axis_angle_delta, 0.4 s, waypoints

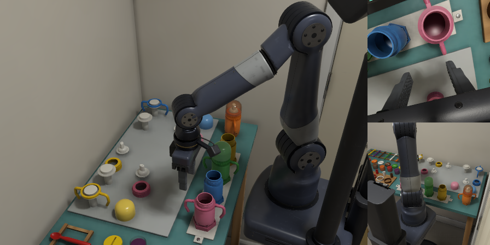R 325 195 137, 0 1 -100, -12 99 1, 58. Base. Camera -20 899 883, 37 -73 -58, -90 -44 -1

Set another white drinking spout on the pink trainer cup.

position: 14.8 -5.2 -2.7; rotation: -0.03 -0.01 -1.00 8.0; gripper: 2.5
base: 0.0 0.0 0.0
